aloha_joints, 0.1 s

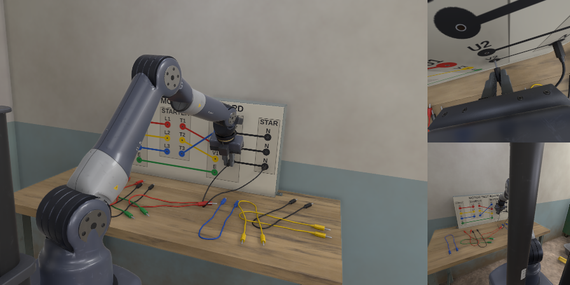R joints 15 45 62 11 44 -20, 702 -140 122, 50 0 -87, 0 -100 0, 12. Torso joints 392. Base. Camera -459 -458 503, 92 30 -25, 32 -94 5
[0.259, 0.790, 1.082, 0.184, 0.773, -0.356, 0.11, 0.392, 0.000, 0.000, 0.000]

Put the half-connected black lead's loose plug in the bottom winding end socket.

[0.257, 0.794, 1.074, 0.183, 0.772, -0.353, 0.00, 0.392, 0.000, 0.000, 0.000]
